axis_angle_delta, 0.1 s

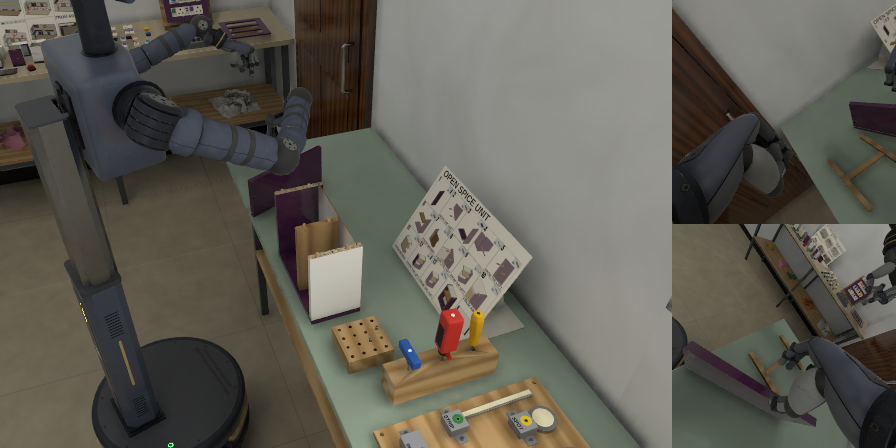R 545 51 1058, 7 -3 -100, -14 99 -4, 47, tips 15 16 124, 23 78 126, 6 78 125, -10 40 65, -21 39 59. L 620 359 1167, 13 -26 -96, -87 43 -24, 0, tips 21 -44 80, 17 -48 124, 6 -43 74, -10 -40 66, -23 -39 60. Base. Camera -306 -1398 2086, 46 63 -63, 81 -59 1

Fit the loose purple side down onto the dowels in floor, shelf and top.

right position: 1.8 -1.2 -2.3; rotation: 0.41 0.90 -0.14 3.9; gripper: 4.5; index: 0.0 -0.2 0.0; middle: 0.0 -0.2 0.0; ring: -0.1 0.0 0.0; little: 0.0 0.0 0.0
left position: 0.0 0.0 0.0; rotation: -0.80 0.56 -0.21 0.1; thumb: 0.0 0.0 0.0; index: 0.0 0.1 0.0; middle: 0.0 0.0 0.0; ring: 0.0 0.1 0.1; little: 0.0 0.0 0.0
base: 0.0 0.0 0.0
